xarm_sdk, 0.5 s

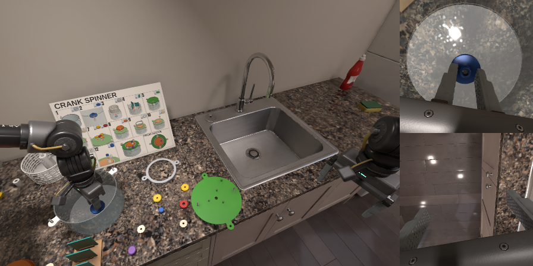R 430 -330 213, 0 0 -100, 76 65 0, 110. L 392 417 37, -13 6 -99, 42 91 0, 26. Base. Camera 132 11 674, 72 9 -69, 13 -99 0
right.set_servo_cartesian([430.5, -330.1, 213.1, -179.9, -0.2, 130.4])
right.set_gripper_position(850)
left.set_servo_cartesian([391.9, 417.3, 37.2, -179.9, -8.1, 155.0])
left.set_gripper_position(200)
base.move(0.0, 0.0, 0.0)

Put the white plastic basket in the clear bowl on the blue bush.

right.set_servo_cartesian([430.2, -330.2, 213.2, -180.0, -0.2, 130.4])
left.set_servo_cartesian([394.0, 421.8, 157.5, -179.9, -7.9, 155.0])
left.set_gripper_position(323)
base.move(-0.1, 0.0, 0.0)
